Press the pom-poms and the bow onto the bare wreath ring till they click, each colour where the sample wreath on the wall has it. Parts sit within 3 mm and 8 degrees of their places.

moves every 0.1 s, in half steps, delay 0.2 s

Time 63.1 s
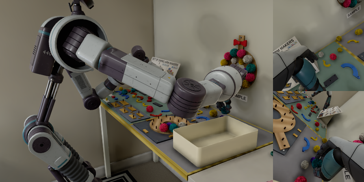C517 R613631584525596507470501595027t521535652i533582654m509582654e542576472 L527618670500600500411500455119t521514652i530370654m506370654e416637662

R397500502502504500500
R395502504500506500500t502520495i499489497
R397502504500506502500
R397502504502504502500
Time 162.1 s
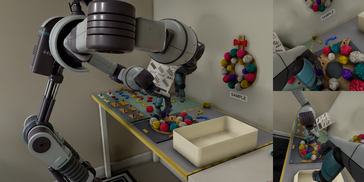C517 R546591525500600500505500600049t521523653i533593654m509593654e486509409 L531639591501600499426500433019t521463653i534424654m509423654e465600679

hold
L502502500
L502506502
L502508502
L500510500
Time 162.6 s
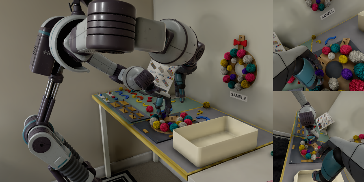C517 R546591525500600500505500600049t521523653i533593654m509593654e486509409 L531640591500600499426500433020t521463653i534424654m509422654e465600679

L500510500
L498510500
L498508500
L498508498
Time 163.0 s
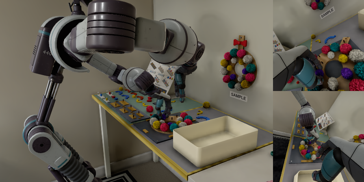C517 R546591525500600500505500600049t521523653i533593654m509593654e486509409 L531642592500600500426500433020t521463653i534424654m509422654e464600679

L498510498
L500510498
L500510500
L500508500e500496502
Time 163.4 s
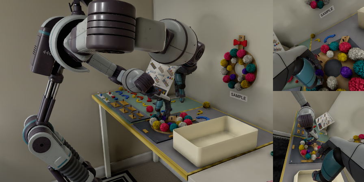C517 R546591525500600500505500600049t521523653i533593654m509593654e486509409 L531644591500600500426500433020t521463653i534424654m509422654e463601678

L500512500e500498502
L500498500e498504498
hold
hold
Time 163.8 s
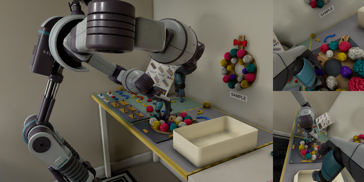C517 R546591525500600500505500600049t521523653i533593654m509593654e486509409 L531645591500600499426500433020t521463653i534424654m509422654e463601679

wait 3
Lt501494499i499503499m500503499
Lt500499500i500501500m500501500
Lt500501500i500499500m500499500
hold
Lt500501500i500499500m500499500
Li500499500m500499500
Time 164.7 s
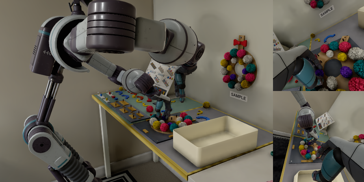C517 R546591525500600500505500600049t521523653i533593654m509593654e486509409 L531644591500600499426500433023t521465653i534422655m509420654e463602678

Lt500504500i500496500m500496500
Lt500503500
hold
Lt501500500i500498500
L500492500
L500474500
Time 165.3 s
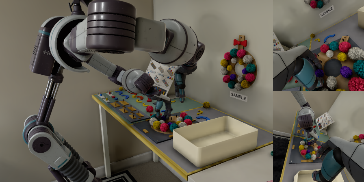C517 R546591525500600500505500600049t521523653i533593654m509593654e486509409 L531644591500600499426500433031t521468653i534418655m509416654e463602678

L498456508500502500500
L490444526500506500500e499470531
L482448553500512500500t500502500i499497500m500497500e478460561
L474466582500518500500t500506500i499493500m500494500e446456588
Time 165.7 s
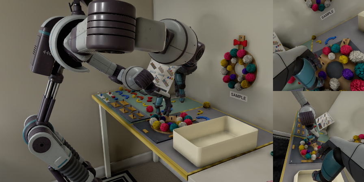C517 R546591525500600500505500600049t521523653i533593654m509593654e486509409 L530638592500600499425500434031t521468653i534417655m509416654e464600679

L466486601500520502500t500509500i500490500m500491500e416456602
L462494606500522502500e399452605
L463498604500524500500e388448600
L465500605500522500500e381444593
